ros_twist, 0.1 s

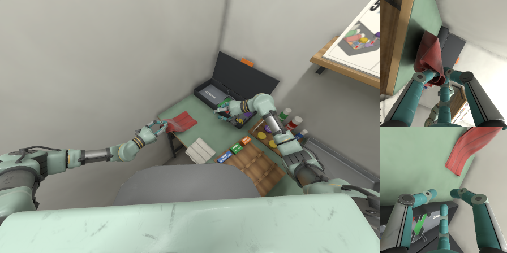R 574 -192 903, 35 64 -68, 62 39 68, 32, tips 0 -24 147, 21 12 147, -20 12 147. L 511 113 908, 72 -68 -14, 61 52 60, 0, tips 0 5 147, 5 -8 148, -8 0 147. Base. Head -3 56. Camera 97 -4 1492, 55 -3 -83, -5 -100 0

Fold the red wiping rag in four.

right_twist: {linear: {x: 0.000, y: 0.000, z: 0.000}, angular: {x: 0.00, y: 0.00, z: 0.00}}
right_gripper: {position: 0.032}
right_thumb: {thumb_x: 0.000, thumb_y: 0.000, thumb_z: 0.000}
right_index: {index_x: 0.000, index_y: 0.000, index_z: 0.000}
right_middle: {middle_x: 0.000, middle_y: 0.000, middle_z: 0.000}
left_twist: {linear: {x: -0.013, y: -0.004, z: 0.076}, angular: {x: 0.22, y: 0.04, z: 0.14}}
left_gripper: {position: 0.043}
left_thumb: {thumb_x: 0.000, thumb_y: 0.000, thumb_z: 0.000}
left_index: {index_x: 0.000, index_y: 0.000, index_z: 0.000}
left_middle: {middle_x: 0.000, middle_y: 0.000, middle_z: 0.000}
cmd_vel: {linear: {x: 0.000, y: 0.000}, angular: {z: 0.00}}
head: {pan: 0.00, tilt: 0.00}
